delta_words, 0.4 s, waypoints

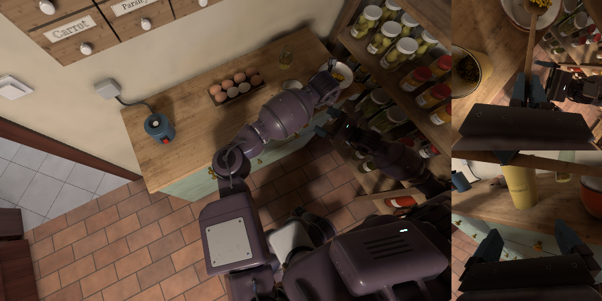R 354 776 376, -77 17 61, 62 1 78, 94. L 313 670 413, 37 87 31, 82 -16 -55, 11. Camera 810, -6 95 31, 100 6 0

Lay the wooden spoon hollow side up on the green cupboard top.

R right 0 open 1 L right 3 up 16 away 8 tipnear 14 ccw 5 tipright 6 close 11
